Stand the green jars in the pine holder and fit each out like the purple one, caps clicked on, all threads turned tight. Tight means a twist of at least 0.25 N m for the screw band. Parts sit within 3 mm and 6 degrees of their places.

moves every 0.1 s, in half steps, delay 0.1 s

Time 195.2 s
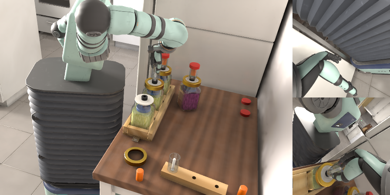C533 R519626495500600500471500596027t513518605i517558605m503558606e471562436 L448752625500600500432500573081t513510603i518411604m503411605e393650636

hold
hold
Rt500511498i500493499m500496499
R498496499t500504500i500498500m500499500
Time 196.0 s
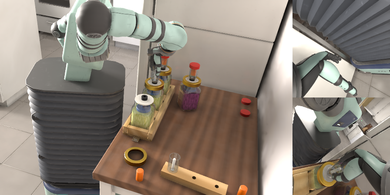C533 R519628495500600500471500596030t512516605i518560606m503559606e471562435 L448752625500600500432500573081t513510603i518411604m503411605e393650636

R498484499t500495500i500506500m500506500
R497474501t500492500i500509500m500509500
R498458499t500494500
R498450490m500505499
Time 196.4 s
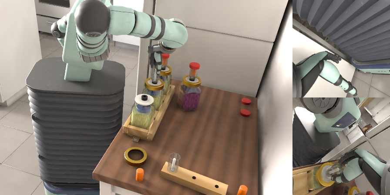C533 R519626495500600500471500596037t512514605i518563606m503563606e470561436 L448752625500600500432500573081t513510603i518411604m503411605e393650636

R494464463
R490486435
R487508410
R487526395
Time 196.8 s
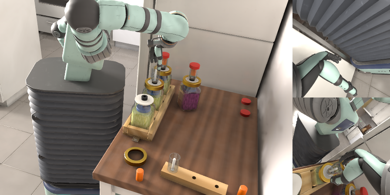C533 R518618487500600501471499596048t512509605i518570606m503570605e463560436 L448752625500600500432500573081t513510603i518411604m503411605e393650636

R486540392
R485548394
R485550394
R485552394
